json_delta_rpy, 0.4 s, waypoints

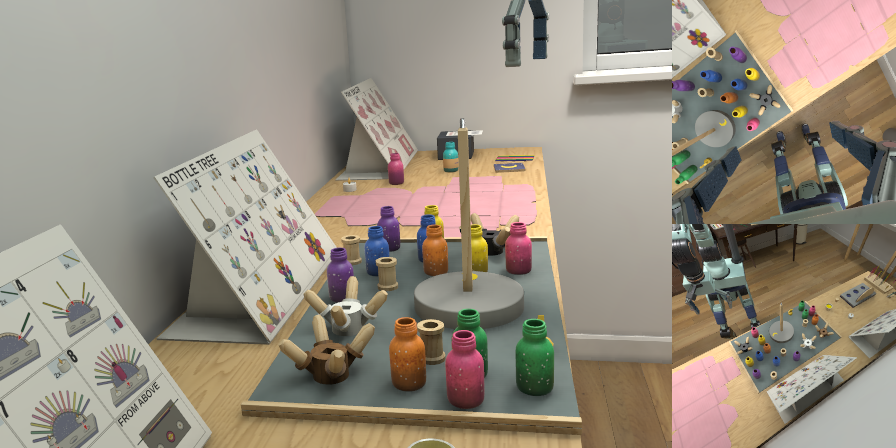R 472 7 359, 0 0 -100, 0 -100 0, 138. Base. Camera 51 1271 458, 55 -79 -28, -83 -55 -8

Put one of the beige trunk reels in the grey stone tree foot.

{"arm": {"position": {"x": 0.2, "y": -0.1, "z": 0.2}}, "base": {"forward": -6.5, "left": 44.6, "turn_left": 0.0}}
